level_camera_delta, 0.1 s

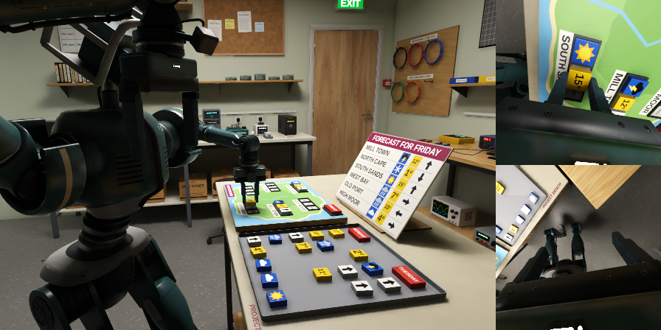R -117 67 455, 0 100 0, -40 0 -92, 110. L 1 379 1114, 1 100 0, 99 -1 16, 35. Base. Camera 433, 0 22 98, 100 2 0

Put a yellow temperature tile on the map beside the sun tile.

R500500500 L500506500500500500492
